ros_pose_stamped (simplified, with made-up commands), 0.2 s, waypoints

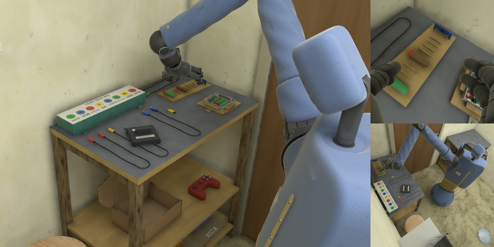R 543 -920 98, -13 -74 -66, -98 1 18, 105, tips 0 -65 176, 15 62 178, -15 62 178. Base. Camera 258 765 858, 14 -86 -50, -98 -19 6
pose: {position: {x: 0.5433, y: -0.9204, z: 0.0975}, orientation: {x: 0.666, y: -0.623, z: 0.225, w: 0.342}}
gripper: {position: 0.1045}
thumb: {thumb_x: 0.0000, thumb_y: -0.0646, thumb_z: 0.1761}
index: {index_x: 0.0152, index_y: 0.0624, index_z: 0.1778}
middle: {middle_x: -0.0152, middle_y: 0.0625, middle_z: 0.1781}
base: {forward: 0.0000, left: 0.0000, turn_left: 0.000}

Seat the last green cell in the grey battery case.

pose: {position: {x: 0.5702, y: -0.9179, z: 0.0935}, orientation: {x: 0.609, y: -0.677, z: 0.203, w: 0.360}}
gripper: {position: 0.1047}
thumb: {thumb_x: 0.0000, thumb_y: -0.0643, thumb_z: 0.1761}
index: {index_x: 0.0152, index_y: 0.0626, index_z: 0.1777}
middle: {middle_x: -0.0152, middle_y: 0.0621, middle_z: 0.1779}
base: {forward: 0.0000, left: -0.0001, turn_left: 0.000}
